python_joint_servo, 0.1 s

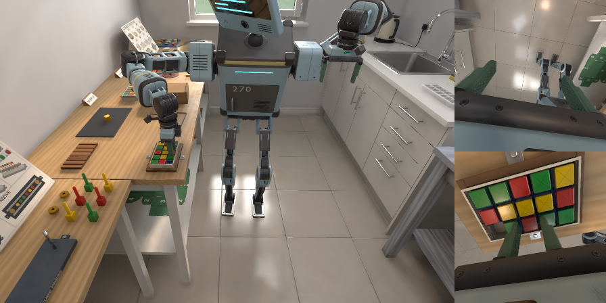R joints -46 123 66 104 -84 80 -48, 497 -328 42, -2 -2 -100, -100 -5 2, 34. L joints 30 129 27 121 -43 90 -140, 332 320 299, 0 0 -100, 0 -100 0, 110. Torso joints 393. Base. Camera 1331 -51 675, -80 -5 -60, -6 100 1
right.servo_j([-0.801, 2.151, 1.153, 1.820, -1.464, 1.390, -0.834])
right.gripper.move(0.034)
left.servo_j([0.526, 2.248, 0.466, 2.119, -0.745, 1.573, -2.439])
left.gripper.move(0.110)
torso.move(0.393)
base.move(0.000, 0.000, 0.000)

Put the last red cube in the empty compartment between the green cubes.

right.servo_j([-0.781, 2.149, 1.155, 1.822, -1.450, 1.408, -0.837])
left.servo_j([0.528, 2.247, 0.465, 2.120, -0.745, 1.574, -2.438])
